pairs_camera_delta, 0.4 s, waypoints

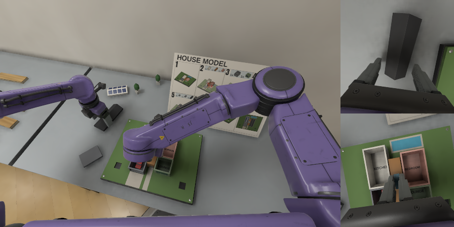R -58 128 591, 9 25 96, 97 20 -14, 13. L -310 28 713, 0 58 82, 89 38 -26, 76. Base. Head -1 55. Camera 1435, 0 -57 -82

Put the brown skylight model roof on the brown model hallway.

R: position x=+0 y=+1 z=+1 grip=-5 | L: position x=+0 y=+11 z=+13 rotation rx=+0.1 ry=+0.0 rz=+0.0 | base forward=+0 left=+0 turn_left=+0.0
